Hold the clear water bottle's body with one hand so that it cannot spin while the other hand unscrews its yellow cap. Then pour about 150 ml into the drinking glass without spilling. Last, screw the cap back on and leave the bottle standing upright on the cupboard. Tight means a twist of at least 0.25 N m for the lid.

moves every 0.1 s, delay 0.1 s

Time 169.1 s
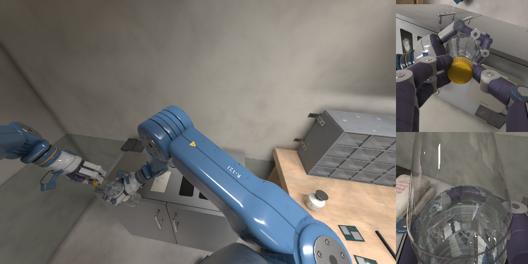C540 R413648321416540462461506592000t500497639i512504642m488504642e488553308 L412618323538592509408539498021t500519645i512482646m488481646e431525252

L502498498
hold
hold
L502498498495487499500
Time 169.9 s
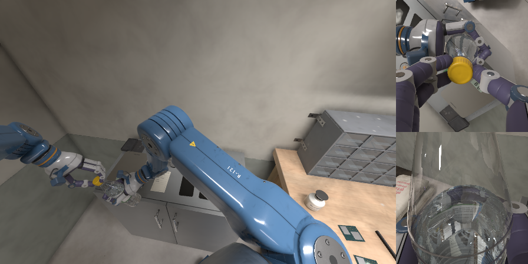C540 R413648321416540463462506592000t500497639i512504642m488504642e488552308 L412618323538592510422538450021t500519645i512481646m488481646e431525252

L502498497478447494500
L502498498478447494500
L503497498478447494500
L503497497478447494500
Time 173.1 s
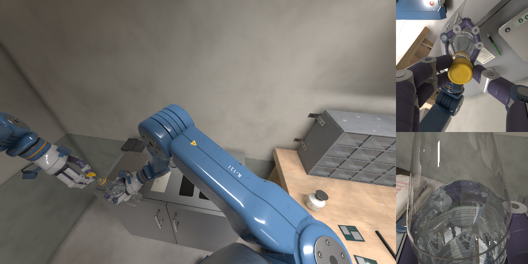C540 R415648323415540467466504594000t500497639i512504642m488504642e489552308 L410611323538592510452511587021t500519645i512481646m488481646e430523250

R529501518505513496500
R532501521506515496500
R533501522506517495500
R534501522507518495500
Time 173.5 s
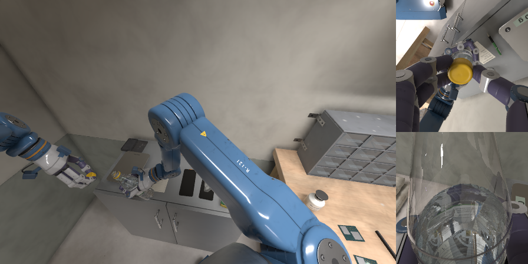C540 R426649333412546488485499599000t500497639i512504642m488504642e494546311 L410611323538592509452511587021t500519645i512481646m488481646e430523250

R534502521507517494500
R534502521508517494500
R533501520508517494500
R533501521508517494500
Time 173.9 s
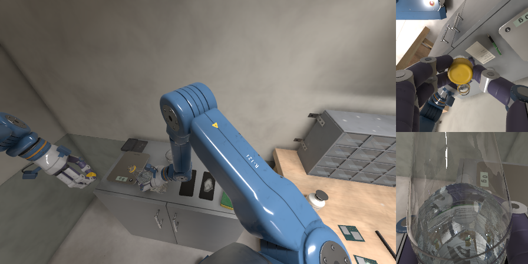C540 R440651343415551514509489599000t500497639i512504642m488504642e500541314 L410611323538592509452511587021t500519645i512481646m488481646e430523250

R532502520508516494500
R532501520509516493500
R533501521509517493500
R533500522509517493500
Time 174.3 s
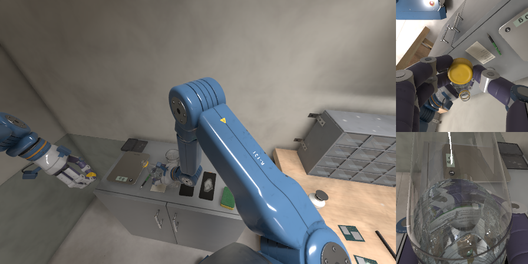C540 R453652353426555538530476592000t500497639i512504642m488504642e505539316 L410611323538592509452511587021t500519645i512481646m488481646e430523250

R533500522510516493500
R533500522510516493500
R532501522510516493500
R532500523511516492500
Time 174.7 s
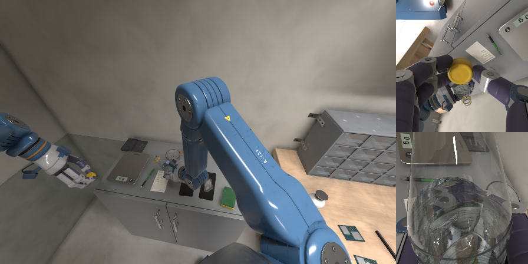C540 R467653363441554560547462580000t500497639i512504642m488504642e508539318 L410611323538592510452511587021t500519645i512481646m488481646e430523250

R532500524511515492500
R531501524511515492500
R531502526512515492500
R529502527513514492500
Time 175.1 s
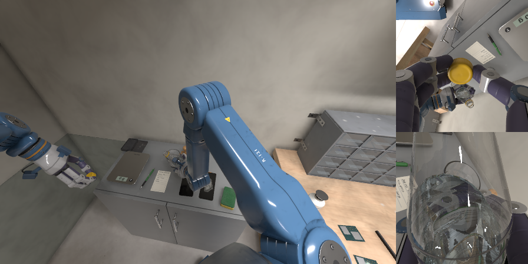C540 R480653374461548578557445562000t500497639i512504642m488504642e509543321 L410611323538592510452511587021t500519645i512481646m488481646e430523250

R527503528513514493500
R525504529512514493500
R523506531512514492500 Lm500527488
R519506531512512492500
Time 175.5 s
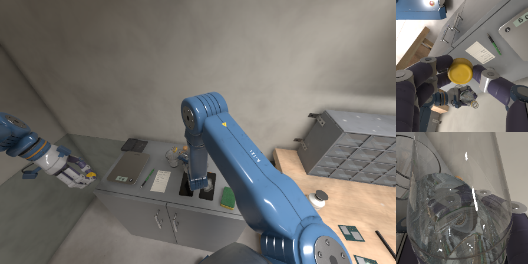C540 R491655386481537591560431540000t500497639i512504642m488504642e509551326 L410611323538592510452511587021t500519645i512481646m488481646e430523250

R515507530511511493500
R511506526509509495500
R508504520507507496500
R505501510
